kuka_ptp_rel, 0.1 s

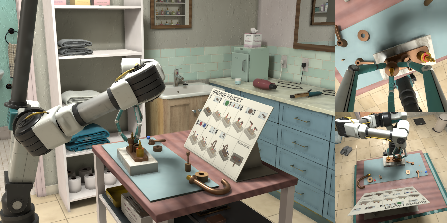R joints 132 31 -102 106 -64 88 35, 450 -26 99, 0 0 -100, -80 -60 0, 35, tips 0 -22 198, 22 13 199, -22 12 199. Torso joints 191. Base. Camera -34 -1403 581, 41 88 -25, 91 -42 -1

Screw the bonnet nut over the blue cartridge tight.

PTP_REL {A1 1.55, A2 -0.10, A3 -1.82, A4 0.31, A5 0.97, A6 -1.25, A7 10.64}
GRIP(20.0)
SET_thumb({thumb_x 0.0, thumb_y -1.3, thumb_z 1.6})
SET_middle({middle_x 1.4, middle_y 0.6, middle_z 0.0})
